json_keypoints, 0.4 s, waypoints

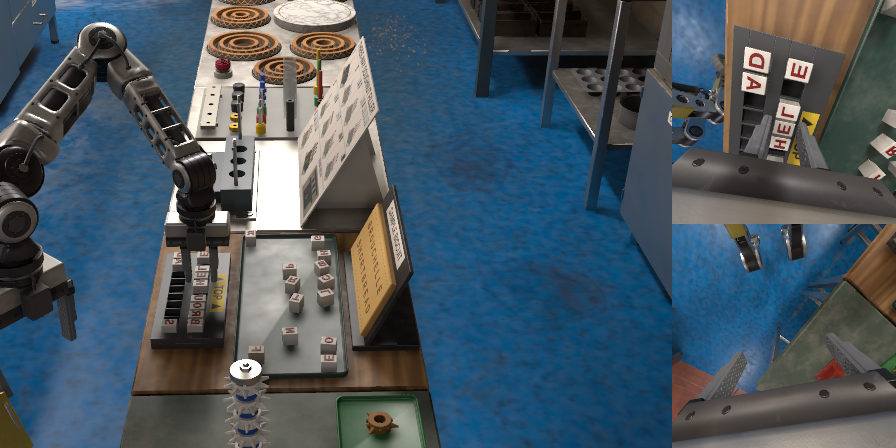R 404 -2 230, 0 0 -100, 0 100 0, 110. L 228 466 38, 0 0 -100, 76 65 0, 35. Base. Camera 1329 -547 1020, -53 68 -51, 78 62 2
{"right": {"points": [403.7, -2.3, 349.8, 403.7, -67.4, 229.9, 403.7, 62.6, 229.8]}, "left": {"points": [227.7, 465.7, 158.2, 248.9, 483.9, 38.3, 207.3, 448.3, 38.1]}, "base": [0.0, 0.0, 0.000]}

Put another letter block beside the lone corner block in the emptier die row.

{"right": {"points": [403.6, -2.4, 350.1, 403.6, -67.5, 230.1, 403.6, 62.5, 230.0]}, "left": {"points": [233.3, 477.9, 182.9, 254.4, 496.3, 63.0, 213.2, 460.3, 62.7]}, "base": [-0.3, 0.0, 0.000]}
